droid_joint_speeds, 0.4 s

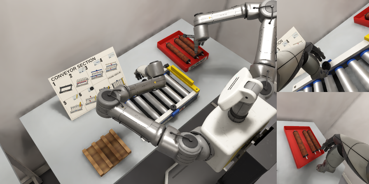R joints 118 76 -114 112 -101 85 -67, 559 -344 221, 0 0 -100, 52 -85 0, 59, tips 12 13 134, 25 88 136, 7 88 136, -12 89 131. L joints 89 43 -90 120 50 -80 106, 622 18 130, 0 0 -100, -100 -4 0, 41, tips 14 -22 134, 25 -79 135, 6 -79 135, -12 -80 131. Torso joints 694. Base. Camera -102 595 1303, 47 -34 -82, -62 -79 -3

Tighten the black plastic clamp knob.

[0.00, 0.00, 0.00, 0.00, 0.00, 0.00, 0.00, 0.43, 0.000, 0.000, 0.000, 0.000, 0.000, 0.000, 0.000, 0.000, 0.000, 0.000, 0.000, 0.000, -0.06, -0.02, -0.03, -0.02, -0.08, 0.02, 0.00, 0.60, 0.000, 0.000, 0.000, 0.000, 0.000, 0.000, 0.000, 0.000, 0.000, 0.000, 0.000, 0.000, 0.000, 0.000, 0.000, 0.000]
